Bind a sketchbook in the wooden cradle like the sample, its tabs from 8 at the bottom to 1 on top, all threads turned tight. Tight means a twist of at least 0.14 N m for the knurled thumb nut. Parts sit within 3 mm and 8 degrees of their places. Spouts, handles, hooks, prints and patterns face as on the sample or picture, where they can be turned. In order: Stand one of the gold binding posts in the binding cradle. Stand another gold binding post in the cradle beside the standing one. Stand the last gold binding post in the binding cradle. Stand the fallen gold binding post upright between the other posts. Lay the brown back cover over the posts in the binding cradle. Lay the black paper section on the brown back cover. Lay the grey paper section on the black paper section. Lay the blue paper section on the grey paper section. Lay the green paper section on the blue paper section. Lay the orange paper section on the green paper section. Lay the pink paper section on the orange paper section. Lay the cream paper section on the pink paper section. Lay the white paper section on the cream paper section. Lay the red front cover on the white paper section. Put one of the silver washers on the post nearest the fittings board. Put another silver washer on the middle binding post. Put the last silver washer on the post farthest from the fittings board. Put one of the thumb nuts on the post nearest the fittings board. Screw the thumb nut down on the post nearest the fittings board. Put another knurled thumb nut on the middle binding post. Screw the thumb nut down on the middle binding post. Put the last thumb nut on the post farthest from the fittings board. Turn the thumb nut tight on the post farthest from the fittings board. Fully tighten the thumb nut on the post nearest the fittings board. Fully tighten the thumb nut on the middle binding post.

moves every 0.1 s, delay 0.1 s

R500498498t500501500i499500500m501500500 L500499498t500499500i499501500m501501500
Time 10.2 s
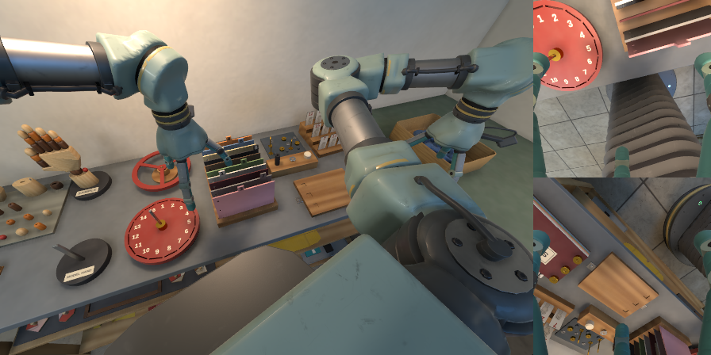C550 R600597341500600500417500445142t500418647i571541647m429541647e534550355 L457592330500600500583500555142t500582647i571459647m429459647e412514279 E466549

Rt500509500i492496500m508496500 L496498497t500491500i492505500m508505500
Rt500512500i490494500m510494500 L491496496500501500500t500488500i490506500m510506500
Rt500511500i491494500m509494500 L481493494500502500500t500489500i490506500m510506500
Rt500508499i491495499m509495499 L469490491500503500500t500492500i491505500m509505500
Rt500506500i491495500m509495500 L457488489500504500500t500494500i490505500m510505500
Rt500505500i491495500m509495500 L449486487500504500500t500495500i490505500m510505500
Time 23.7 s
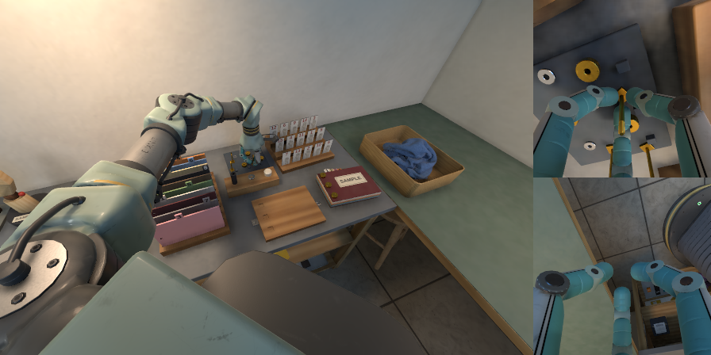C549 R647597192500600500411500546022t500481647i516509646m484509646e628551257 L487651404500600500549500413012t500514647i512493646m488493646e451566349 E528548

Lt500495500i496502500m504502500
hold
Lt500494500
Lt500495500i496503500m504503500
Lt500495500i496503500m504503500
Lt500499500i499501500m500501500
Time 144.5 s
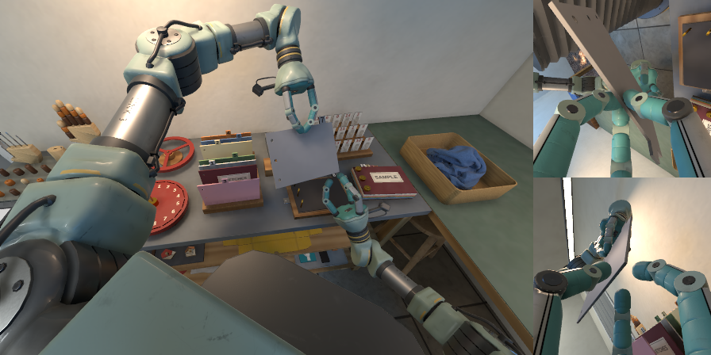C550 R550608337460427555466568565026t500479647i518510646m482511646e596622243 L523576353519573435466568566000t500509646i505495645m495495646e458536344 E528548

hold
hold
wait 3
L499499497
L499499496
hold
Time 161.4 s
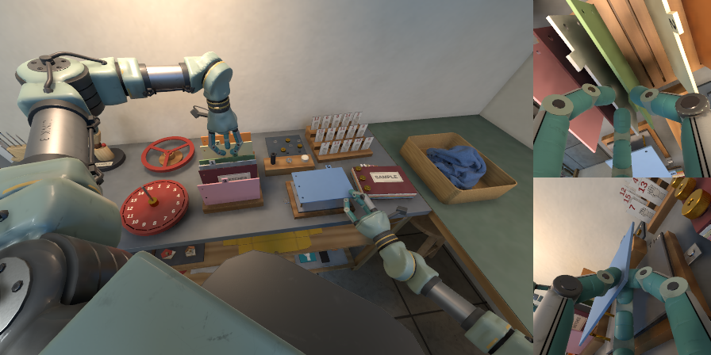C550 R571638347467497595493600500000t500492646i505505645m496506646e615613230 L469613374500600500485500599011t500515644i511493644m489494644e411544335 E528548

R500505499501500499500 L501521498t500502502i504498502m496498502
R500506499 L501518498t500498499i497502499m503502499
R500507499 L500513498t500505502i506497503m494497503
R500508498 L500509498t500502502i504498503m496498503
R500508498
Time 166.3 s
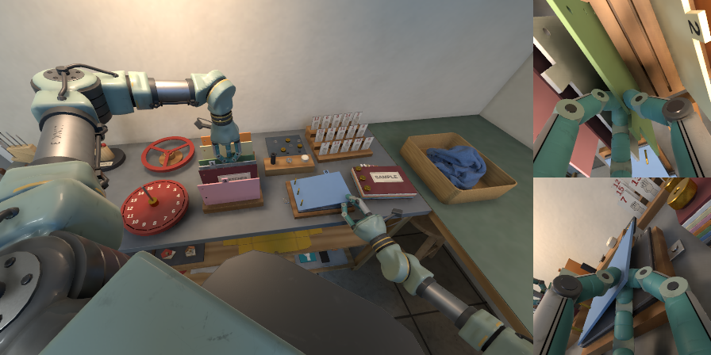C550 R571645347467501594505600500000t500491646i506505645m495505646e613614232 L470621374500600500484500599000t500509646i505495645m495495646e412548335 E528548

R508498498489501496500t500498500i502501500m498502500e504499493 L505475500
R509498497490500496500t500498499i503501499m498502499e504499493 L507470500
R514498496493499498500t500493499i507503500m493505499e505497494 L512465500
R519498497t500489499i512505500m488506499 L516460501
R521496497t500492500m489504501 L521455502
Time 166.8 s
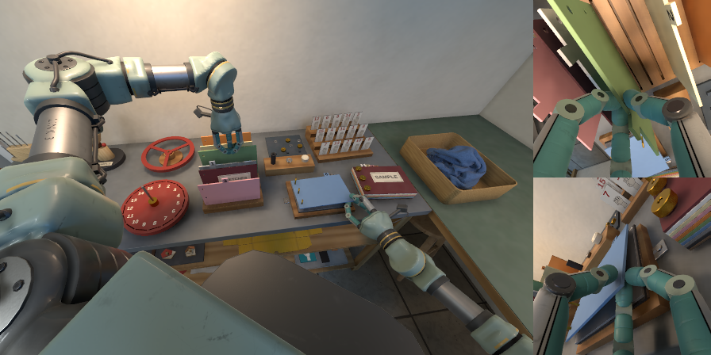C550 R576645346467516593510599486016t500482646i512508645m488509645e616613228 L473609375500600500484500599000t500509646i505495645m495495646e415542336 E528548

R518491497502500501500i506502501m491503501 L526447503
R511484497506499502500m495502501 L531441504
R507473497511497505500 L535437503
R502467496516496507500 L536439502499500500500
R494466493518495508500 L536446499496499499500
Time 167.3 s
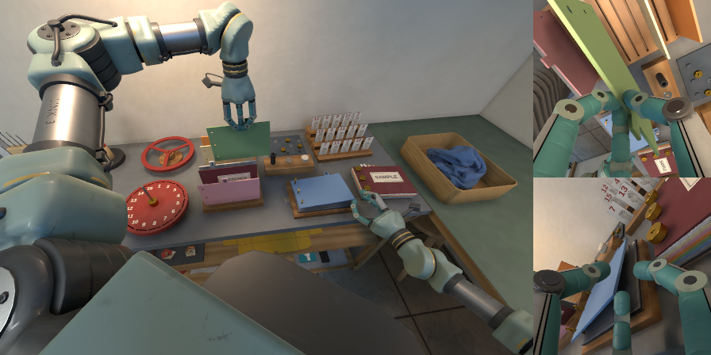C550 R581639346465508593507600494030t500478646i519511646m478512647e621605230 L484588376500600500484500599000t500509646i505495645m495495646e423532338 E528548

R486471490520494509500m502499500 L535457494492498499500
R478474489520494509500m503498500 L534472488487496498500
R473478488521494509500 L534486482483494497500
R471479488521494509500 L534496478479492496500
R471481488521494509500 L534501476478492496500
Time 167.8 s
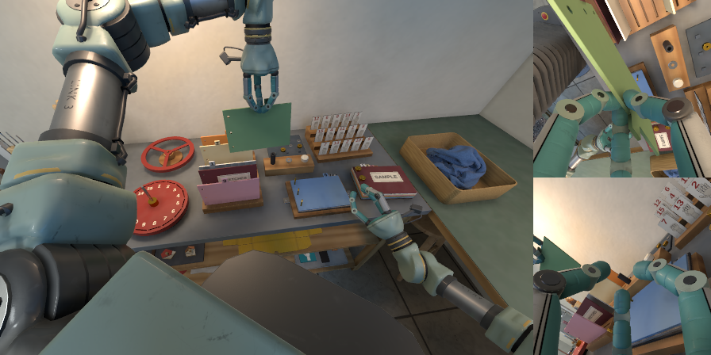C550 R573627342459477588494597523028t500478646i519511646m481511647e620606232 L499574372503599484479517596000t500509646i505495645m495495646e439523340 E528548

R471480489521494510500 L534503475477492496500
R471480489520495510500 L534504474477492496500
R471480489520495510500 L534504474476492496500
R470479489520495509500 L533503474477492496500
R471479490520495509500 L531503476478493496500
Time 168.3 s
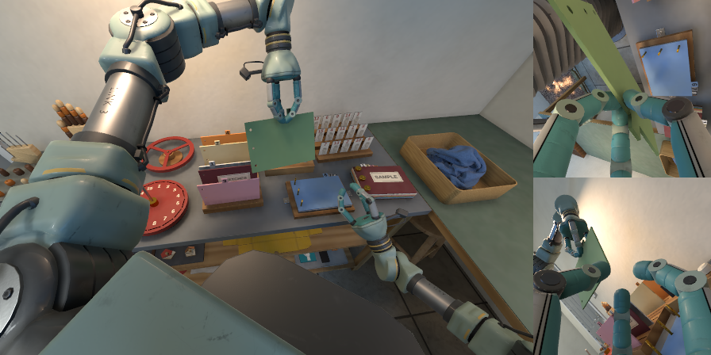C550 R561618337458447573478584549027t500478646i519511646m481511646e610615236 L514575361512587452470549582000t500509646i505495645m495495646e452529343 E528548

R472479492519495508500 L527503478481494497500
R476478497515496507500 L520503483486495498500
R479479501511497505500 L513501488490496498500
R485481505 L507499492
R491486505 L503499495
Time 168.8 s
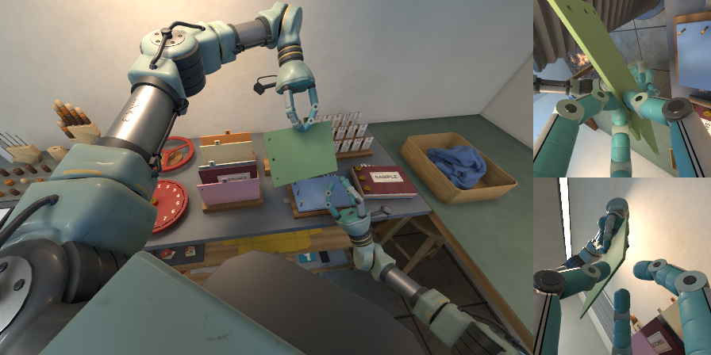C550 R550609336460427556466568565027t500478646i519511646m481511646e598620244 L524577354519573434467568566000t500509646i505495645m495495646e460537344 E528548

R496491503
hold
hold
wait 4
L499499497
hold
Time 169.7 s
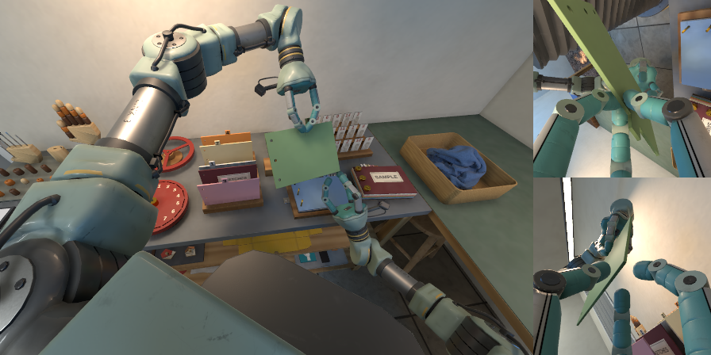C550 R549607337460427555466568565027t500478646i519511646m481511646e597620245 L524577353520573434467568565000t500509646i505495645m495495646e460537344 E528548

hold
L499499497
hold
hold
R497492504501500499500t500501500i499499500m501499500
R495486508501500498500t500505500i496498500m504498500
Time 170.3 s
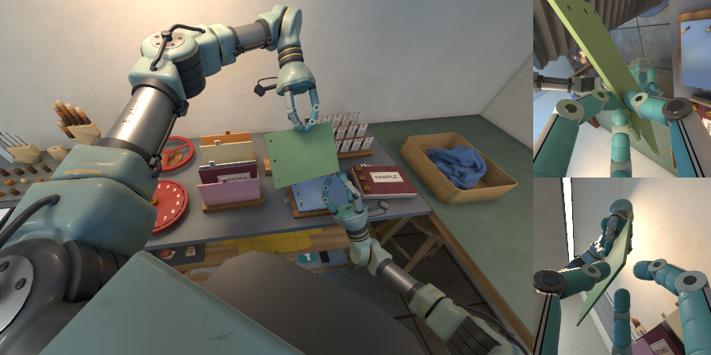C550 R549607337460427555466568565027t500478646i519511646m481511646e597620245 L524577353520573434467568565000t500509646i505495645m495495646e459537344 E528548

R492482511
R492484509501500499500t500505500i496498500m504498500
R494489506t500505500i496498500m504498500
R497493503t500505500i496498500m504498500
Rt500505500i496498500m504498500
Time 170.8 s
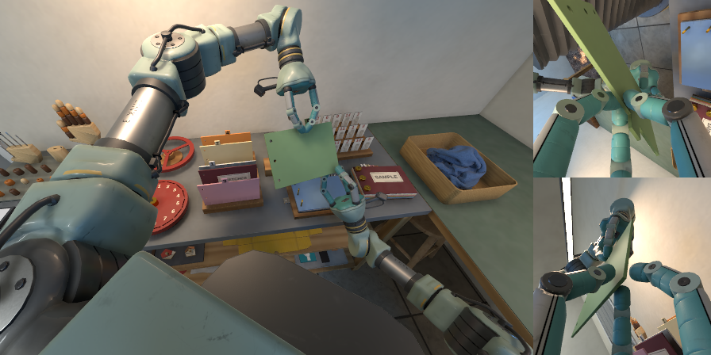C550 R547602341459427554467567566015t500485646i514508647m486508647e597618249 L524577353520573434467568565000t500509646i505495645m495495646e459537344 E528548

Rt500505500i496497500m504497500
R500498499t500505500i496497500m504497500
Rt500499500i495497500m502498500
Ri495497499m500500499
Rt500499499i494496499
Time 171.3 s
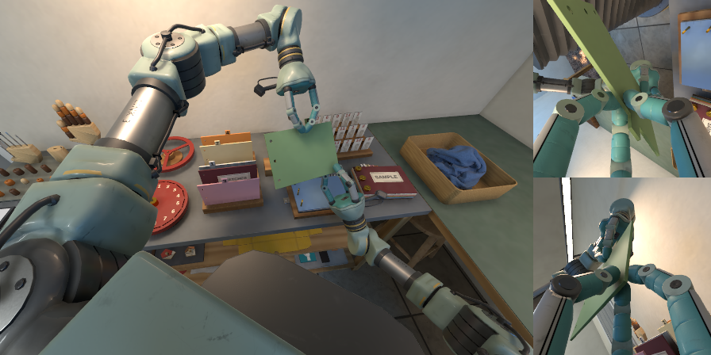C550 R547601341459427554467567566007t500489647i510506648m490506647e597618249 L524577353520573434467568565000t500509646i505495645m495495646e459537344 E528548

Rt500508496i492495495m508495495
Rt500520490i481488485m521487486
R500499498t500529482i472482473m531482474 L500500497t500485492i483511488m517511487
R501500497t500529480i470481470m532481471 Lt500499500i499500500m501500500
L500499498t500501500i501499500m499499500
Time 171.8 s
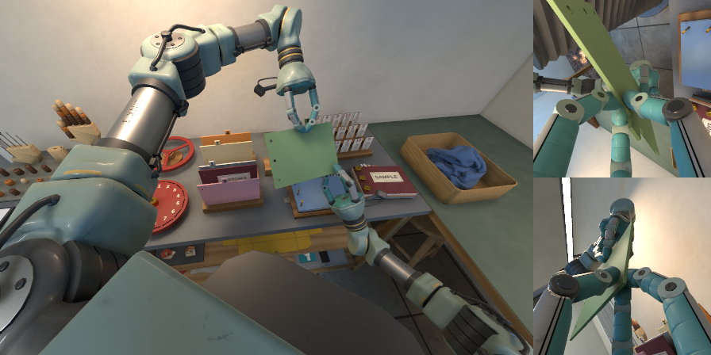C550 R546601341459427554467567566000t500490646i505504646m494504645e597618249 L524577353520573434467568565000t500509646i505495645m495495646e459537344 E528548

R501501496i470481470 L499496500t500502500i502499500m498499500
R502503496499500500500t500527481 L496493505501500500500t500503499i503499499m497499499
R505506497496501499500 L490490512503501501500t500507499i507497500m492497499
R510510499491502498500 L481492520506502501500t500508499i507497501m492497500
R516516501485504496500 L471499526509503502500t500505500i507498502m493497501
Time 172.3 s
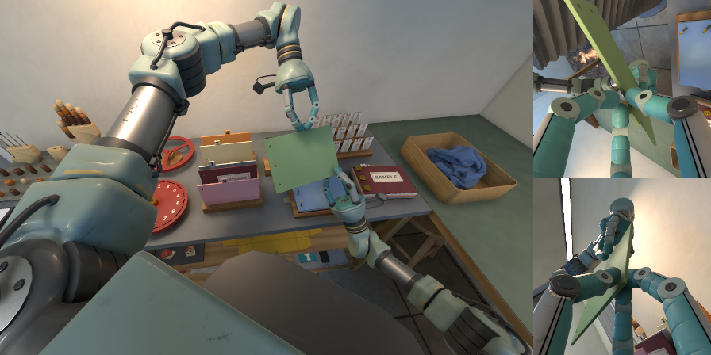C550 R548604341459429557468569565000t500491646i505504646m495505644e599618247 L522575356519574435467567567012t500516646i511492645m490492646e461535344 E528548

R521522502481505495500 L460507531513504502500i504499501
R523525503478506495500 L452514535516505503500
R523527504477506495500 L447518537518506503500m499500500
R523527504476506495500m529481472 L445520538519507503500m499500500
R524527504476505494500 L445521537519507504500i501500500
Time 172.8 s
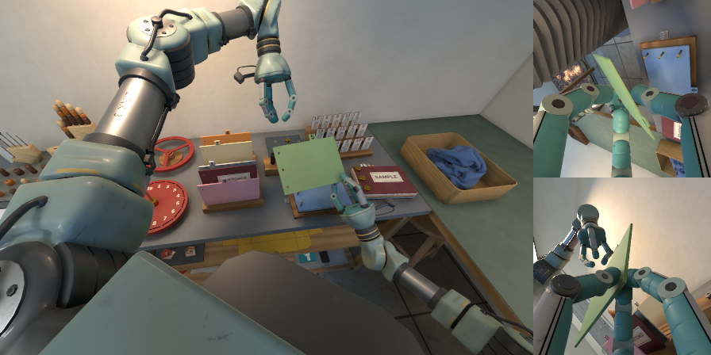C550 R556614343460451577478587544000t500491646i505504646m495505644e609615238 L504580372513586451470551581021t500519647i516491646m484490647e453532343 E528548

R525526504476506494500 L445521537519507504500
R525526504477506494500 L445521538520506504500
R524527504477506495500 L445521538520506503500
R521527503479505495500 L445521538519506503500
R517527502483504496500 L445521537519507503500
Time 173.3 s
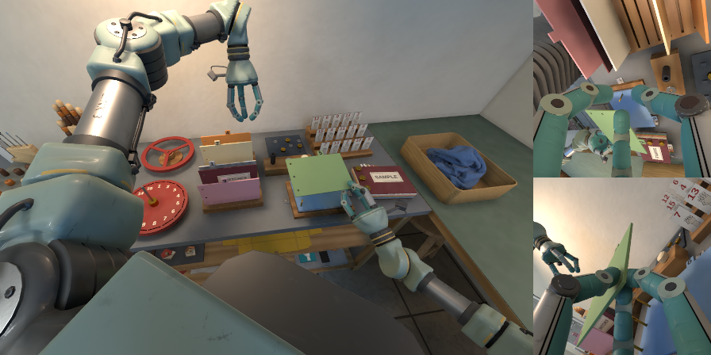C550 R566626346464481591487598516000t500491646i505504646m495505644e615611232 L483589388506596473476527593022t500519647i517491646m484490647e442533343 E528548

R511524501489503497500 L449523534518506503500
R506519500494501499500 L456527530516505503500
R502512500 L467530522512504502500
L480532514508503502500
R500501499 L490529506
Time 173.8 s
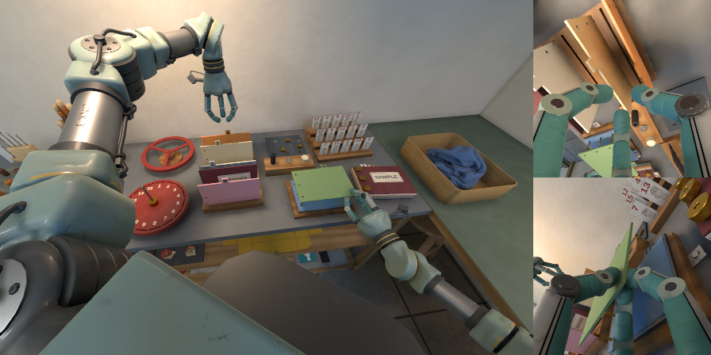C550 R571637347467497594492600500000t500491646i505504646m495505644e616611231 L463600403501600496483504598022t500519647i517491646m484490647e430539342 E528548

L496523501
L499514499
hold
hold
hold
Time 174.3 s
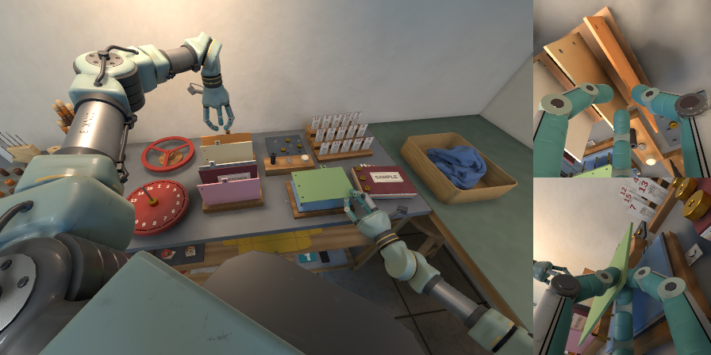C550 R571637347467498594491600500000t500491646i505504646m495505644e616611231 L460610405499600500485500599022t500519647i517491646m484490647e429544342 E528548

hold
hold
hold
L501497498
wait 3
R500499499501500499500 L501504498t500499500i499500500m501501500
R501500499501501498500 L501511498t500496499i495502498m505503498
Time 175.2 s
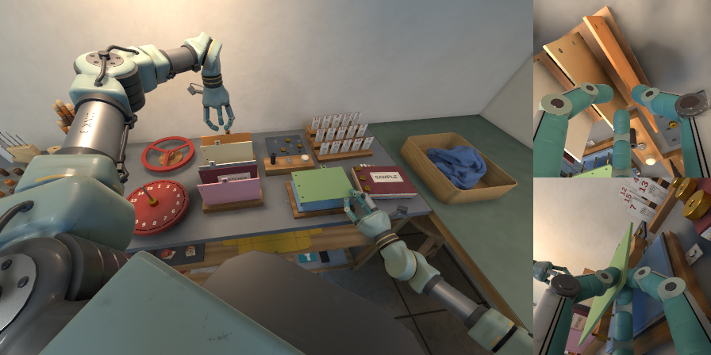C550 R571637347467497594492600500000t500491646i505504646m495505644e616611231 L460610405499600500484500599022t500519647i517491646m484490647e429544342 E528548

R501502500 L501519498t500499500i500499500m500501500
R501503499500500498500 L500523498t500496499i496503498m504503498
R500504499 L500521498t500501501i501500501m498499501
R500505499 L500517498m499499501
R500507499501500499500 L501512498501499499500
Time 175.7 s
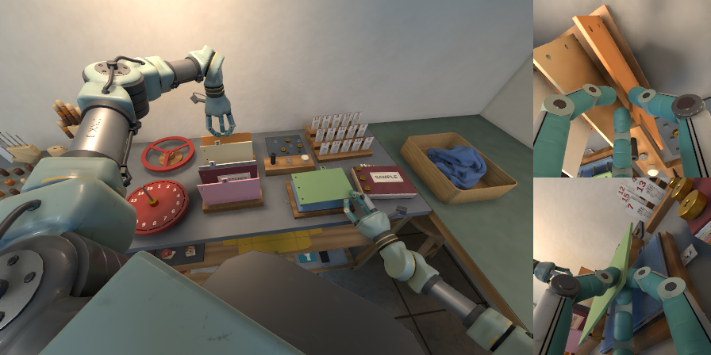C550 R571640347467498594494600500000t500491646i505504646m495505644e615612231 L460619405499600500485500599017t500517647i514492646m486492646e429549342 E528548

R500508498 L501509498t500501500
R500508498 L500505498
R500508498 L500501498500500500500
R500505499
hold
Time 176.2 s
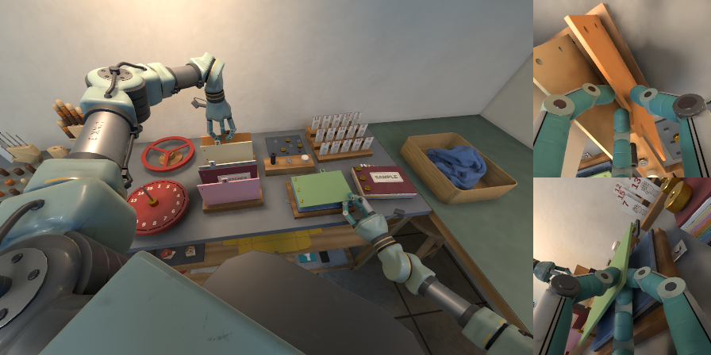C550 R572643347467498594495600501000t500491646i505504646m495505644e614612232 L460622405500600500484500599019t500518647i515492646m485491647e429551342 E528548

hold
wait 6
R500497499500500498500 Lt500495500i496502500m504503500
R500496499501500496500
R500496498501500494500 Lt500495500i496502500m505503500
R499497498501500494500 Lt500495500i496502500m505503500
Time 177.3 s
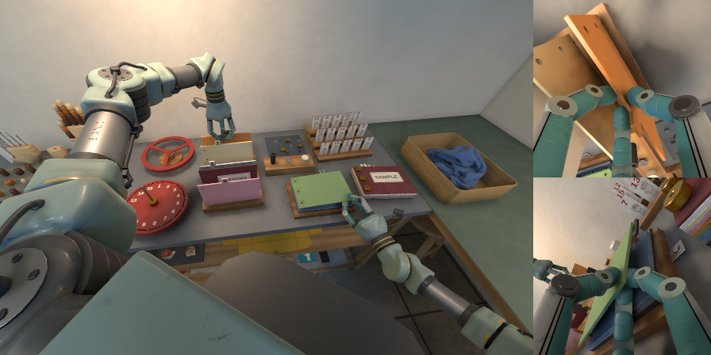C550 R571643347467499594498600501000t500491646i505504646m495505644e614612233 L460622405500600500484500599012t500514647i512493647m488493647e429551342 E528548

R499497498501500495500 Lt500495500i496502500m505503500
R499497499501500496500 Lt500499500i496503500m505503500
Li500501500m506504499
Lt500488494i487508492m514509491
Lt500476486i476514481m524515480
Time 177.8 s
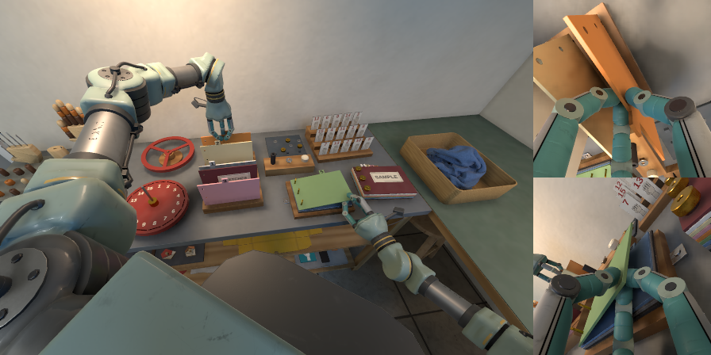C550 R571643347467500594505600502000t500491646i505504646m495505644e614612232 L460622405500600500484500599003t500512647i508495646m494496647e429550342 E528548

Lt500469479i468519469m532520467
R500498498
L500498498i469519471m530520469
Lm530520470
R500498499499501500500t500521487i476485479m523485481 L500497498
R501498499496501499500t500508496i491494494m509494494 L500493498
R502498498493501498500t500499500i501500500m499500500 L500486498
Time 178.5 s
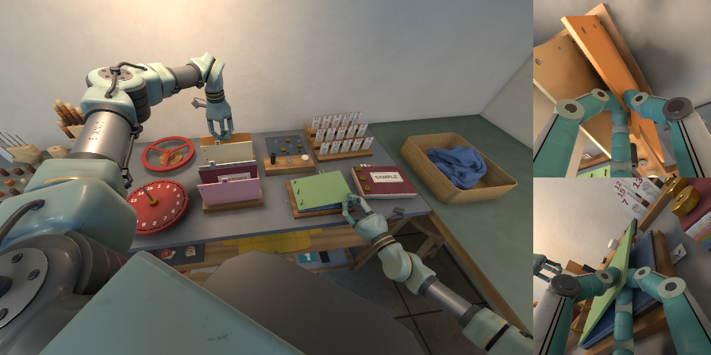C550 R571643347467502594505600500000t500490646i505504646m495505644e614613231 L460621405500600500484500599000t500509646i506496645m496496646e429550342 E528548

R505498496491500497500t500498500i501501500m498501500e505497494 L501478498
R506498495490500496500t500497500i502501500m497501500e508493495 L501471498m530520469
R509498494490499496500t500497499i503501499m497502499e512488498 L501466498
R515499491493499497500t500490500i511505500m492504501e512489494 L501456498
R522500487t500492500i512506500m491504501 L503446499
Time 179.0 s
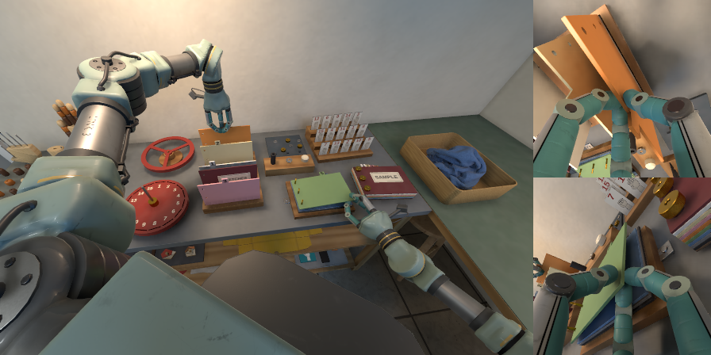C550 R574644346468515593510599488008t500486646i508506646m491507645e617611229 L460612405500600500484500599000t500509646i506496645m496496646e428546342 E528548

R520496488501500501500i509504501m491503502 L508440500
R514488491505499503500m493502501 L514438500
R507476494510497505500 L523440501
R503467494514496506500m498500500 L531442502
R495466493517495508500m500499500 L537449498497499500500
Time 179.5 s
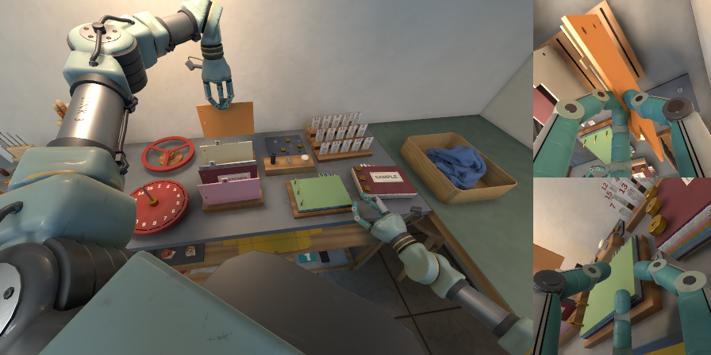C550 R581639343466509593508599493028t500479646i518511647m480512647e622606227 L465588406500600500484500599000t500509646i506496645m496496646e434534342 E528548

R487470491519494509500m501499500 L540457490495498499500
R480475491521494510500 L541470477491497499500
R475478491521494510500 L541481466487496498500
R472479491521494510500 L541492456483495497500
R472479492521495509500 L541498450481493497500
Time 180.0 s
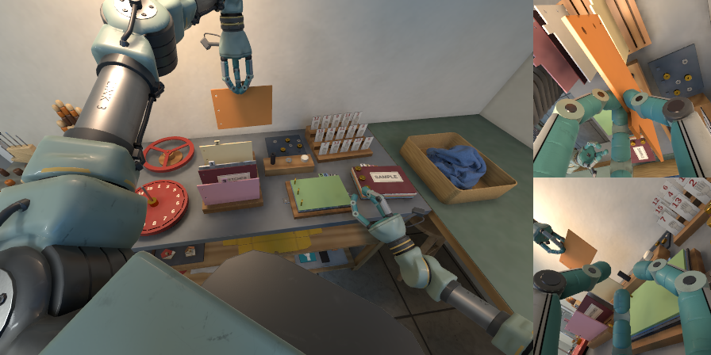C550 R574627340459478589494598521027t500479646i519511647m481511647e621606229 L482574399502599489480511597000t500509646i506496645m496496646e451525342 E528548

R471480492521495509500 L542502446480493497500
R471480493521495510500 L541503445479493497500
R472481492520494510500 L541503446479493496500
R472480493520494510500 L541503446479493496500
R472480493520495509500 L541503446479493496500
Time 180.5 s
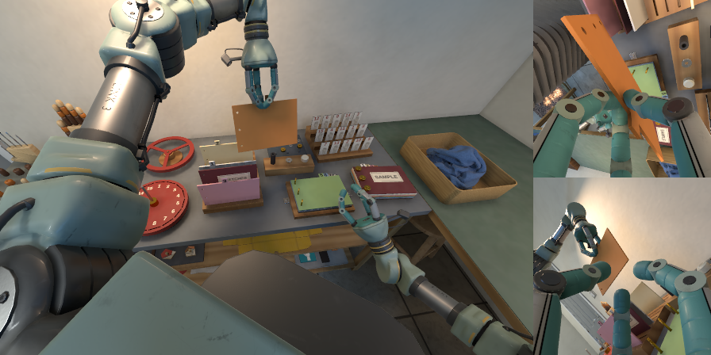C550 R562618336458448574478585548027t500479646i519511647m481511647e611615234 L500575377509592461472540587000t500509646i506496645m496496646e454526342 E528548

R472479495519495508500 L540502446479493497500
R475478498516496507500 L537502450481493497500
R479478503511497505500 L533502456483494497500
R485481505507498503500 L525501466487496497500
R491485506 L518500476491497498500
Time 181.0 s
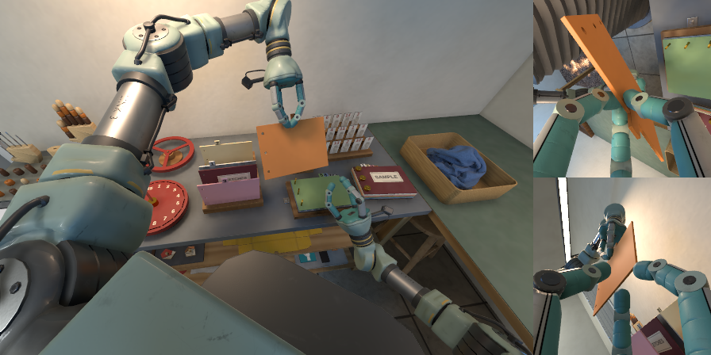C550 R551609335460428557467569564027t500479646i519511647m481511647e599620243 L516576356517577439467563570000t500509646i506496645m496496646e454534344 E528548

R495490504 L510499486495498499500
hold
hold
hold
hold
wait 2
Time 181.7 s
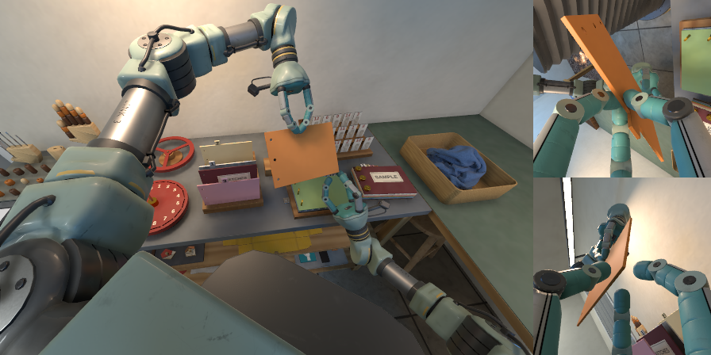C550 R550607337460427555466568565027t500479646i519511647m481511647e598620245 L520576352519573435466568565000t500509646i506496645m496496646e454538345 E528548

L500500497
hold
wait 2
R496494502500501500500t500503500i496498500m504498500
R492490506501502500500t500504500
R490486508i495497500m504498500
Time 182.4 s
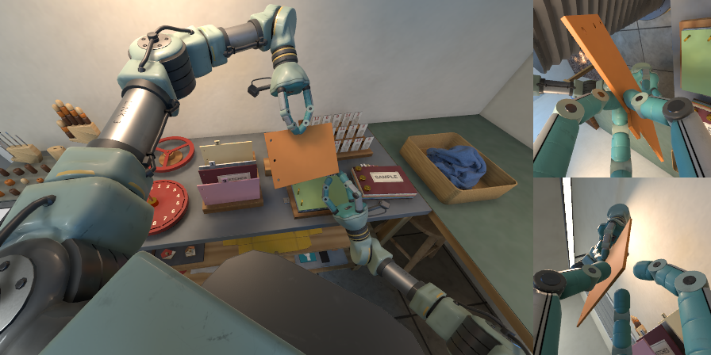C550 R549606338460427556466568565024t500480646i517510647m482510647e597619246 L520576351519573435466568565000t500509646i506496645m496496646e454538345 E528548

R491486509t500504500i495497500m505498500
R494489506t500504500i495497500m504498500
R497492503t500504501i495497500m504497500
Rt500504501i495497500m504497500
Rt500505500i495497500m505497500
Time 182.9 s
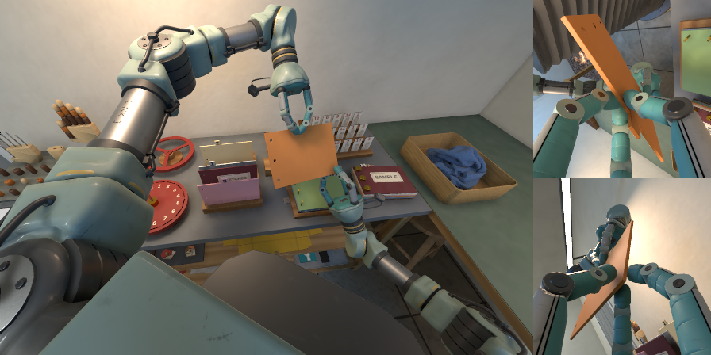C550 R546602341461426555467567566012t500486646i511507647m488507647e596619248 L520576351519573435466568565000t500509646i506496645m496496646e454538345 E528548

Rt500506500i495497500m505497500
Rt500501499i499499499m505497499
Rt500502499i497498499m502498499
Rt500513493i485490489m514491490
Rt500524486i473483478m525485479
Rt500530479i467479468m532480469
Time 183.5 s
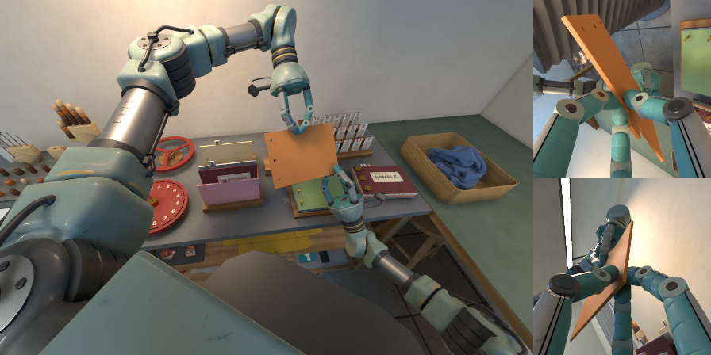C550 R546602341461426555467567566001t500489647i506504646m494504646e596618249 L520576351519573435466568565000t500509646i506496645m496496646e454538345 E528548

R500499498m531481470 L500499498t500485492i483510488m517511487
R501500497m531481470 L500500497t500499500i499500500m501500500
R501501496 L500499498t500501500i501499500m499499500
R501501496i468480469 L499496500t500503500i502499500m498499500
R502503497499500500500 L496493503501500500500t500503499i503499499m497499499
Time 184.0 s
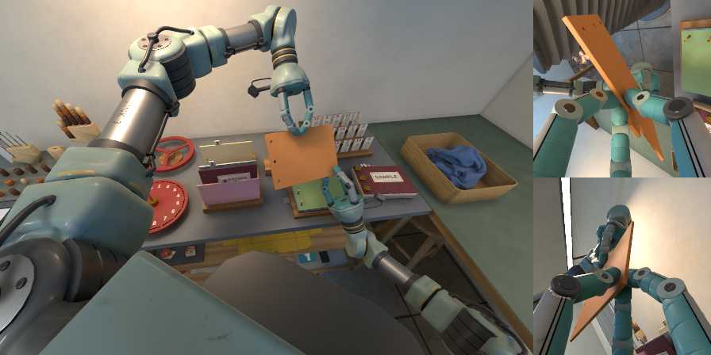C550 R546602341461426555467567566000t500491646i504504646m495504645e596619248 L520577351519573434466568565004t500512647i507494646m494494647e454538345 E528548

R505506498496501499500 L491491506503501500500t500507499i507497500m492496499
R510511500491502498500t500527481 L483494505506502501500t500508499m491496500
R516516501485503496500 L474500502510504502500t500505500i506497501
R521521502481504495500 L464509497515505502500i504499501m495499501
R524524503478505494500 L456517492519507503500
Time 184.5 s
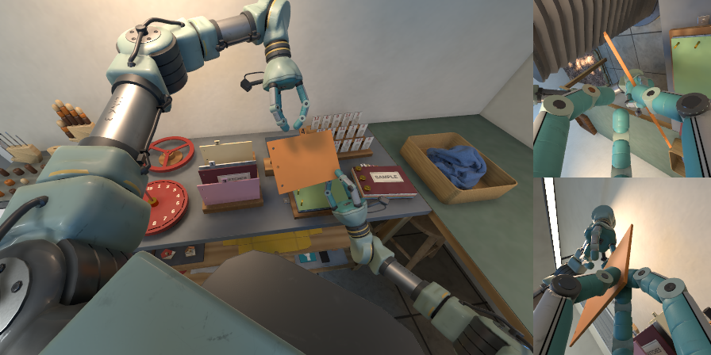C550 R550607341461435565471576559000t500491646i504504646m495504645e600618245 L514575354517578440467562571021t500520646i514491646m485490646e451535344 E528548

R525526504477506494500 L451522489522507503500
R525527504476506494500 L449524487522508504500
R525527504477505494500 L448525487523508504500
R525526505477505494500 L449526486523508504500
R525526505477505494500 L449526486523508503500
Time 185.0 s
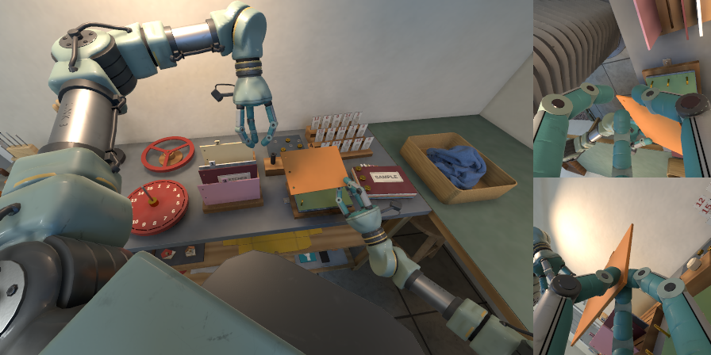C550 R562621344462467587483594529000t500491646i504504646m495505645e613613235 L490587351507595469474531591022t500520646i516491646m484490647e423536339 E528548

R525526505477506494500 L450527486522508503500
R522526504479505495500 L453528487520507503500
R517527502483504496500 L460531489517506503500
R512524501488502498500 L471532492513505503500
R506519500 L482533495508503502500
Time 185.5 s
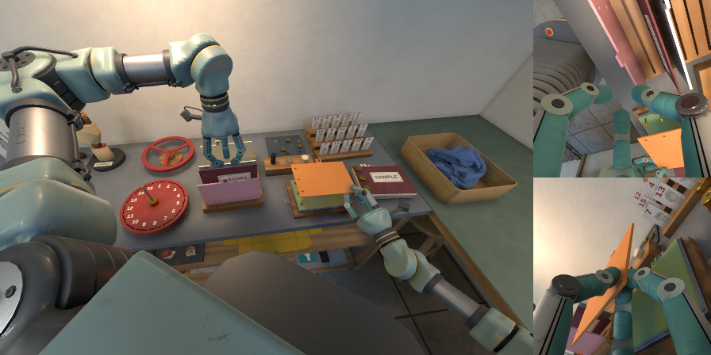C550 R570633347467494594491599503000t500491646i505504646m495505645e616611231 L473599347502600495482505598022t500520646i516491646m484490647e406541331 E528548

R503512500 L491529496
L497523497
L499514498
hold
hold
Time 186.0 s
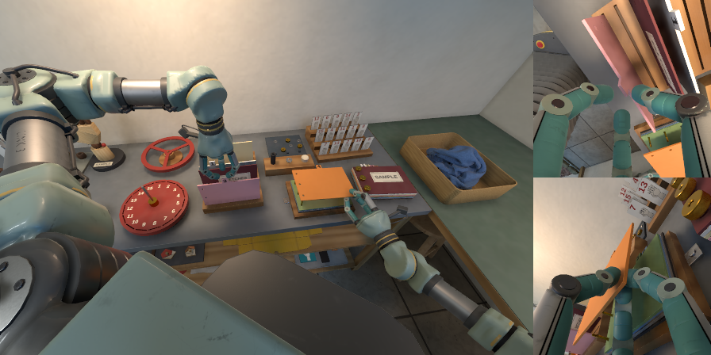C550 R571637347467498594491600499000t500491646i505504646m495505645e616611231 L469610347500600500484500599022t500520646i516491646m484490647e401546328 E528548

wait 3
L501498499
hold
L501498499
hold
hold
R501498500502500494500 L501504498t500498499i498501499m503502499
R501498501503500490500 L501511498t500495498i493504497m507504497e502501502
R501498501503500489500 L501519497t500498499i498501499m503502499
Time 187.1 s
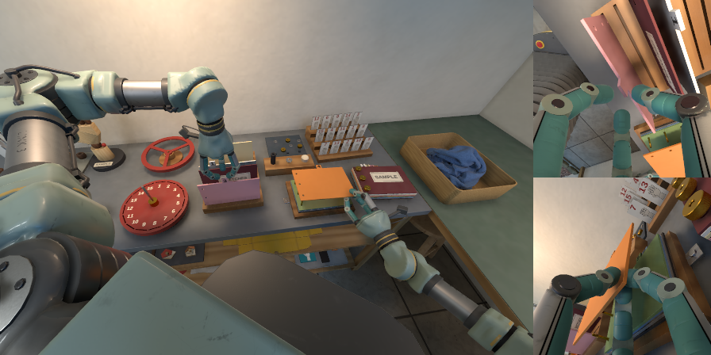C550 R571637347467498594492600500000t500491646i505504646m495505645e616611231 L469610347500600500484500599022t500519646i516491646m484491647e401546329 E528548

R500499500502500492500 L501522496t500496498i494503497m506503497
R500502499 L501521496t500501502i503498502m497498502
R499504498 L500518497t500500501i499500500m501501500
R499506498500500499500 L500513498t500497499i496502498m504503498
R500507498 L500509499t500501500i503498501m497498501
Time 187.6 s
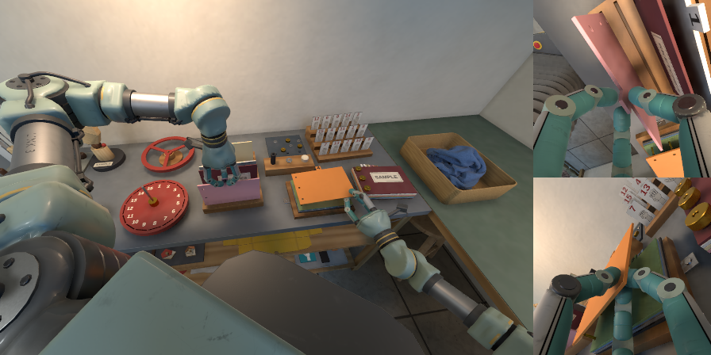C550 R572638348467499594503600502000t500491646i505504646m495505645e616611232 L470619346500600499484501599014t500516646i513493645m488493646e402549329 E528548

R500508499 L500505499501500500500t500502501i504498502
R500508499
R500505499
hold
hold
